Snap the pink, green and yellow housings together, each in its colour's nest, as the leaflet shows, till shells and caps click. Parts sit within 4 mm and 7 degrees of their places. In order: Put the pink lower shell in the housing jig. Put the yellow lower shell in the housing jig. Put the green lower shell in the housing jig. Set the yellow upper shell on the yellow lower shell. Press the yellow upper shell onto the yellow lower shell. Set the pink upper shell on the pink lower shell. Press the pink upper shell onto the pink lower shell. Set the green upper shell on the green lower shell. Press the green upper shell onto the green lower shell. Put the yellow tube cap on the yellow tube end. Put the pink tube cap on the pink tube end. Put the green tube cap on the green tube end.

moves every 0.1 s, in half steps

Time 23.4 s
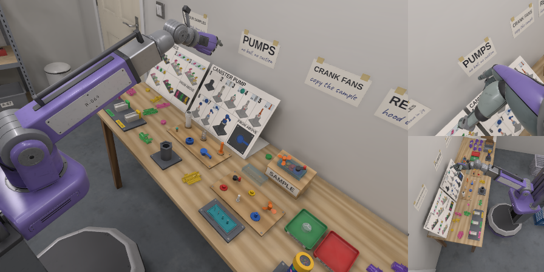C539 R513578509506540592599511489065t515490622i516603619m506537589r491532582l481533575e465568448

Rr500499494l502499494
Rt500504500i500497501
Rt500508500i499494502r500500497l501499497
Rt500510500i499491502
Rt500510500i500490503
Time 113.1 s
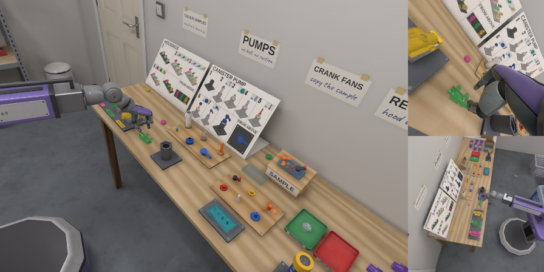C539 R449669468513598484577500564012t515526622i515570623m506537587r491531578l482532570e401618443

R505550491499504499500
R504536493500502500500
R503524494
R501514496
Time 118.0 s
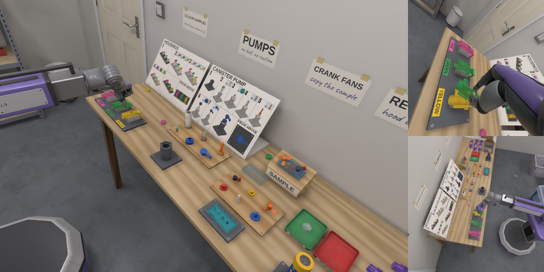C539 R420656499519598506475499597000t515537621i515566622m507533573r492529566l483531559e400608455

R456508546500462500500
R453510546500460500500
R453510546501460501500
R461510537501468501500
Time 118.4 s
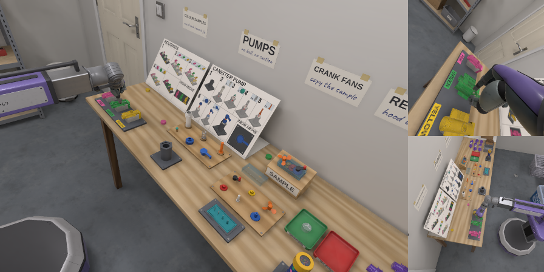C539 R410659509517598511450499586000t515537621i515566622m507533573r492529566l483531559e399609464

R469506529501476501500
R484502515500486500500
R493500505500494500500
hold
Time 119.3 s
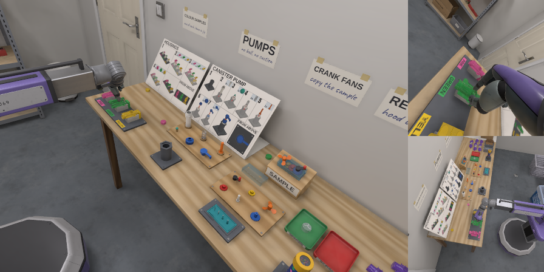C539 R407661517515598512442499581000t515537621i515566622m507532573r492529566l483531559e400611474

R503518530
R499520513
R500520503
R500516497
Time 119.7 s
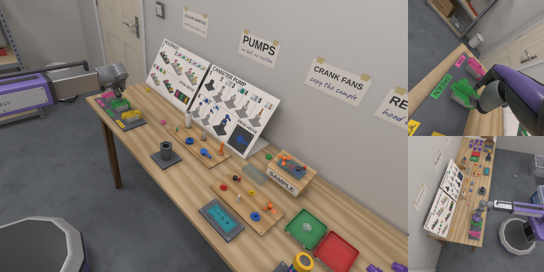C539 R407666521515598512441499581000t515537621i515566622m507532573r492529566l483531559e401615478

R500510497
R499506499
R499504499t501504499i501497500r500500499
Rt500501500i500499500l501500500
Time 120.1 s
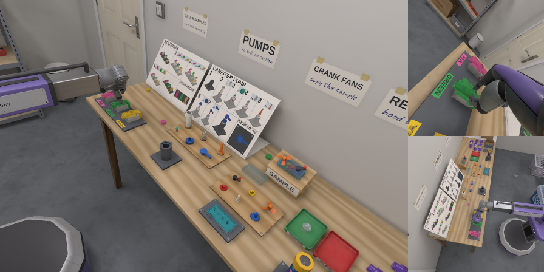C539 R407668521515598512441499581000t515537621i515566622m507532573r492529566l483531559e401617478

Rt500499500i500500499r499500500l500500499
Ri500500499r499500500l500500501
Rt500499500i500501500r500500499l500500501
Rt500499500r501500500
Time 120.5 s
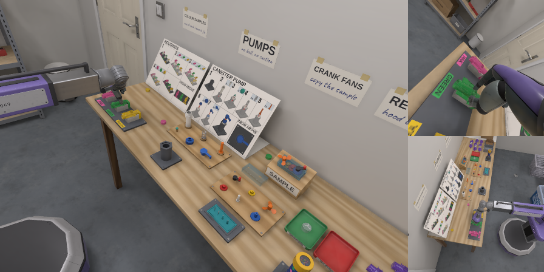C539 R407668521515598512441499581000t515536621i516567622m507532572r492529566l482531558e401617477

Rt500497500i500503501
Rt500493500i500505500m500501503r500500503l500500502
Rt500489500i500505500m500502506r499500505
Ri499504500m500501506r499500505l500500506
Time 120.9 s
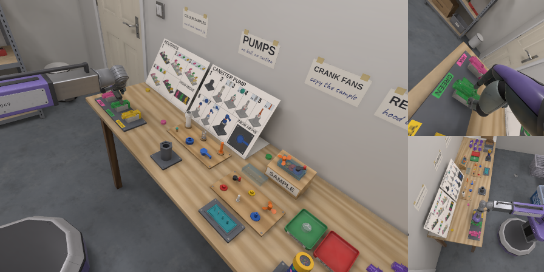C539 R407668521515598512441499581008t515529621i516572623m507533575r492529569l482531560e401617477

R497498497m500501504r499502508l500501507
R487498488500496500500t500497500i499500500m499501506l500502507
R473496479500492500500i500498500m499501506
R462498471500490500500m500501505r500501502l500501504
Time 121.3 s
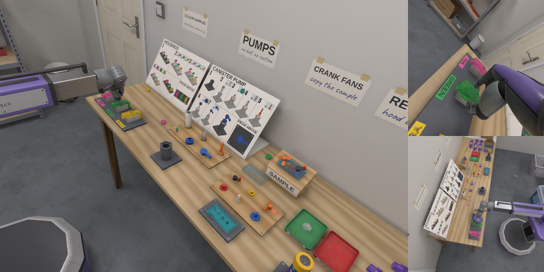C539 R405668519515598512439499579015t515524621i515573623m506534583r491531577l482532568e399617476

R459502471500490500500m500501503l500500503
R468510479m500501503
R482516487499496501500m500501502
R494514495m500501501
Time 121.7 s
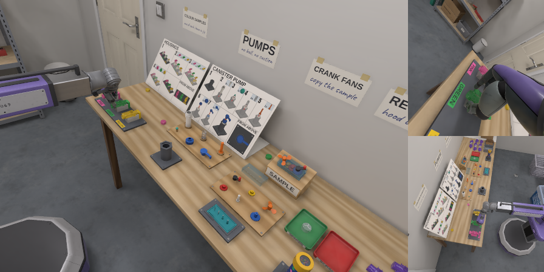C539 R398669515514598513435499576015t515523621i515572623m506535586r491531578l482532570e394618472

R499510499
hold
hold
R500498497t500501500i500501500
Rt500504500i500497500
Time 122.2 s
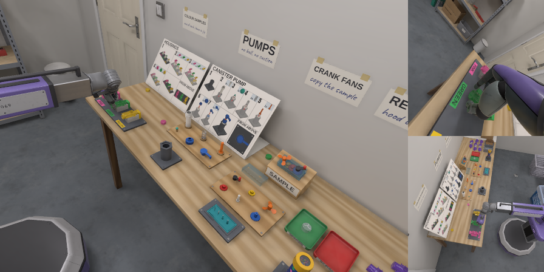C539 R398671515514598513435499576016t515523621i515572623m506536586r491531578l482532570e394619472

Rt500507501i500494500
Rt500509501i501491500
Rt500503500i500498500r500500499
Rt501506498i501495499m500499496r500499496l501499497
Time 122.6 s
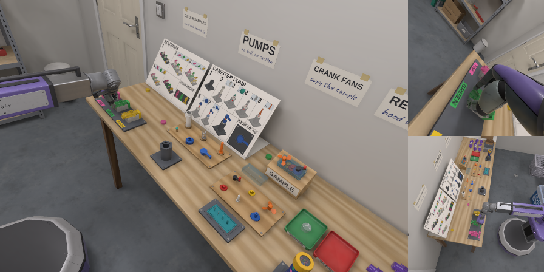C539 R398671515514598513435499576007t515529623i515566623m506536586r491531578l482532570e394619472

Rt501506497i501495499m500498496
Rt501509498i501492499m500498496r500499496l502499496
Rt500507498i500494499m500498496r500499496l502500496
Rt500504499i500496499m500498496r500499496l501500496
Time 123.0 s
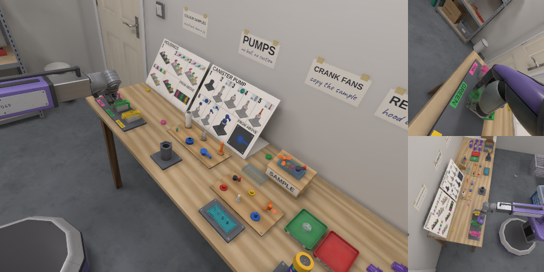C539 R398671515514598513435499576004t515531622i515566623m506534581r491530574l483531565e394619472

Rm500499496r500499496
Rt500505499r500500496
Rt500503500i500498500m500501500r500500499l500500501
Rt500501500i500501500m500500502r500500502
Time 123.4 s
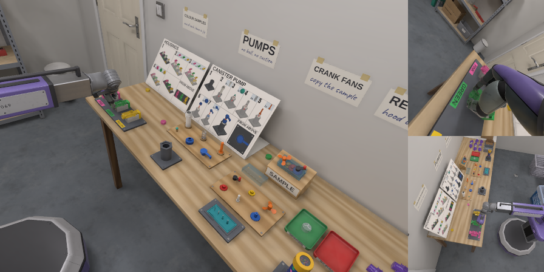C539 R398671515514598513435499576004t515530622i515565623m507533578r492530571l483531562e394619472

Rt500500499
Rt500499499i500501500
Ri500501500
Rt500499500i500502500
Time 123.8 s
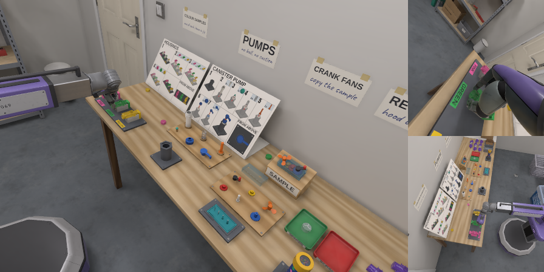C539 R398671515514598513435499576006t515528621i515567623m507533580r492530573l483531564e394619472

Rt501497500i500503500
Rt500497500
Rm500501503r500501502l500501502
Rr500501503
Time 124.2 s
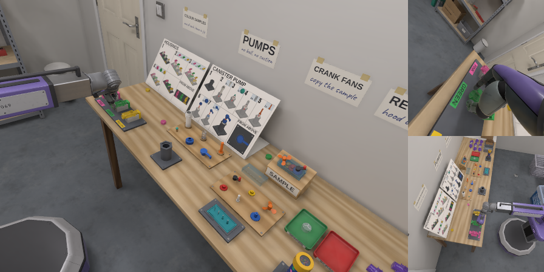C539 R398671515514598513435499576010t515526622i515569623m507533581r492530574l483531564e394619472

R499492499m500501503r500501503l499501504
R499482499m500501503r500501503l499501505
R501472501t500503500i500498500m500502504l500501505
R506466505t500504501i500497500l500500503
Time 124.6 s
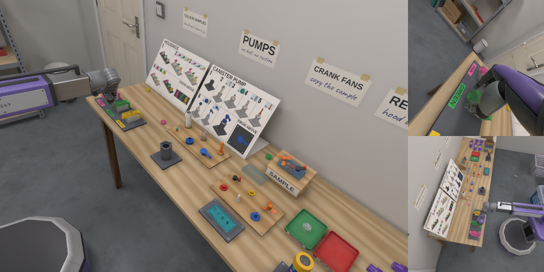C539 R398668515514598513435499576011t515526621i515569623m507535585r492531578l482532569e394617472

R510468509i500497500
R512478514t500504500i500496499
R514488518t500505500i501495500
R514494518t500505500i500497500
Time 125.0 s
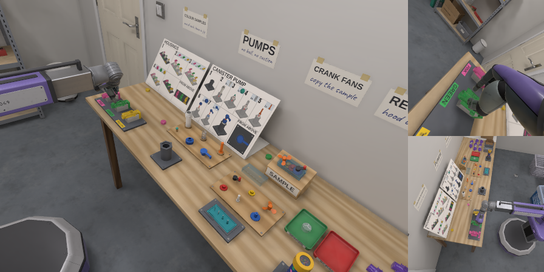C539 R401663518514598512435499576004t515531622i516564622m507536587r492531578l482532570e396613475

R512498516t500504500i500500501
R511500515t500504500i500498500
R509504511t500504500i501496499
R506506505t500505500i501495499
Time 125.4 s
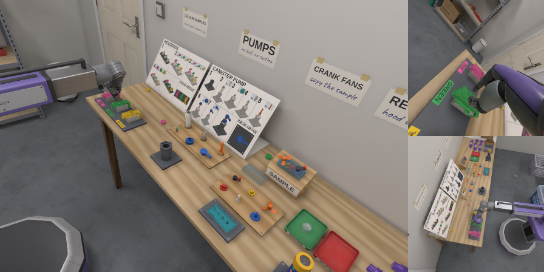C539 R403664521514598512435499576000t515536622i516561622m507536587r492531578l482532570e399614479

R501506501t499505500
R500506500t499505500i499504501
R500506500t500505500
R500506497t500505499i499503500
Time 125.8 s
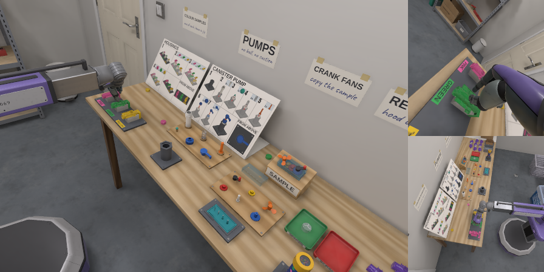C539 R403665521514598513435499576000t515540623i516562622m506537587r492531578l482532570e399615479

R500510497i500497500
R500516500i500499500
R500520500i500502500
R500522500i500499500
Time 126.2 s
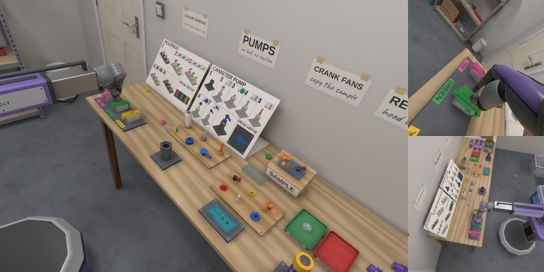C539 R403666521514598513435499576000t514541622i516562622m506537587r492531578l482532570e399615479

R501524501i500497500
Ri500501500
Ri500499500m500499500
Rt502499500i500497499
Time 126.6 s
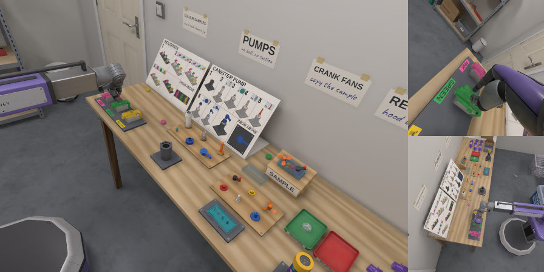C539 R403666521515598513435500576000t513541622i516561622m506538587r492531578l482532570e399616478

Ri501495499
Rt502498501
Rt503497501i500499500
R502514504i500499499
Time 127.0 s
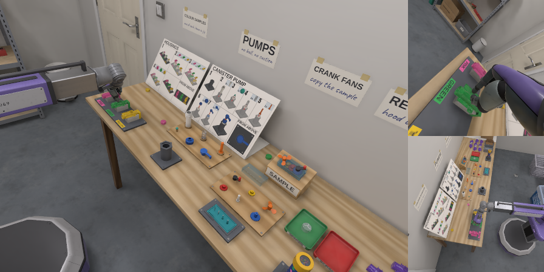C539 R403666521515598513435500576000t512540620i517557621m506537586r492531578l482532570e399616478

R502506504i500497499
R502496504t502497502i500499500
R501488501t502497501i499509502
R500488500i499507502
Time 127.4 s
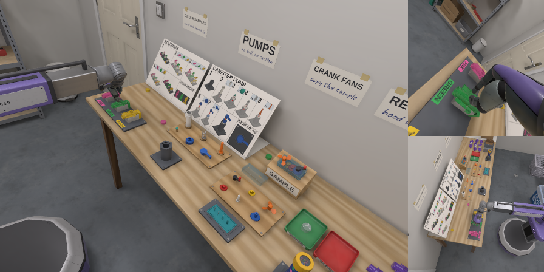C539 R403665521514598512435500576000t515537622i516560622m506537587r492531578l482532570e399615479

Ri500501500
Ri500496499
hold
Ri499504501
hold
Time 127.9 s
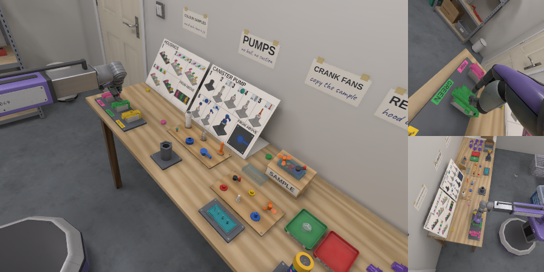C539 R403664521514598513435499576000t515537622i516559622m506537587r492531578l482532570e399614479

Rt500499500i500503500
Ri501497499
Ri500501500
Ri499504501
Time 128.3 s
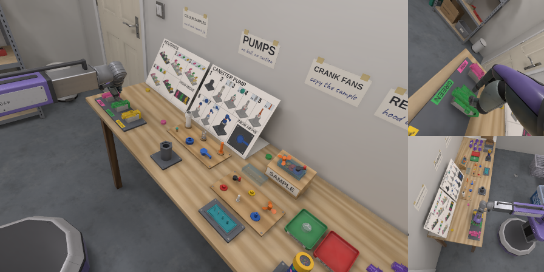C539 R403665521514598513435499576000t515536622i516561622m506537587r492531578l482532570e399614479

Ri499505501
Rt500499500i500501500
Ri500497500
Ri500498500
Rt500499500
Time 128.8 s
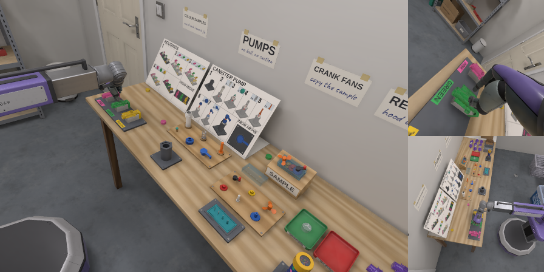C539 R403665521514598513435499576000t515535621i516563622m506537587r492531578l482532570e399614479

Ri500498500
Ri501496499
Rt500499500i501495499
hold
Ri499504501
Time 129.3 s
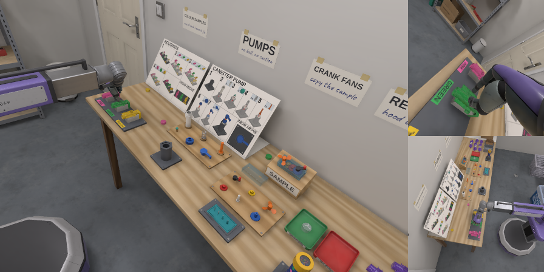C539 R403665521514598513435499576000t515534622i517558621m506537587r492531578l482532570e399614479

Ri499504501
Ri499500500
Ri500496499
Ri501496499
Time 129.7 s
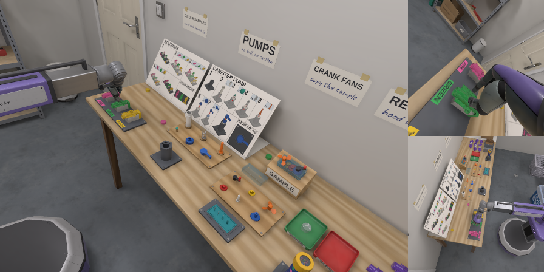C539 R403665521514598513435499576000t515534622i516559622m506536587r492531578l482532570e399614479

Ri500497499
Ri500499500
Ri499507501
R503492500500502500500i499506501
R507478507502506504500i500501500
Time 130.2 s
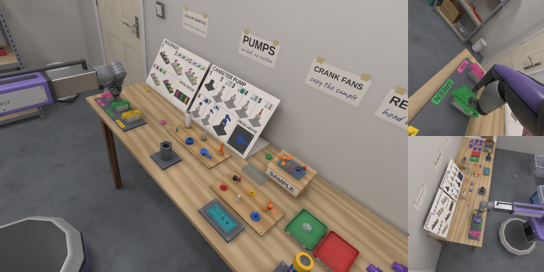C539 R403664522514598512435499576000t515534622i516562622m506537587r492531578l482532570e399614479

R512470516502514510500
R520476526504524514500i499502500
R526486534502532518500t500493500i499508501
R529492537504536520500t500490500i499511501
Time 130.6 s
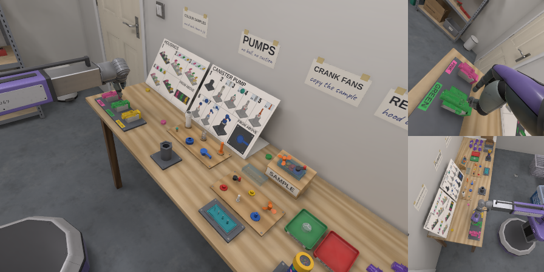C539 R407660527506599512448493585003t515532622i516564622m506537587r492531578l482532570e403611481

R526494537504536520500t500488501i499511501
R527496535504536520500t500491500i500508500
R527498535505534521500i500505500
R527498535505536521500
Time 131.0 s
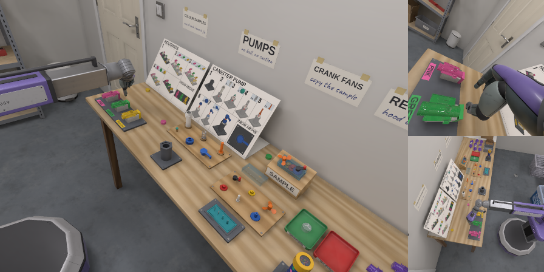C539 R412659535495599514473485595020t515520622i515575623m506537587r492531578l482532570e408613485

R527500535504536520500
R526500537505534518500
R526500537505534518500
R526502534504536520500
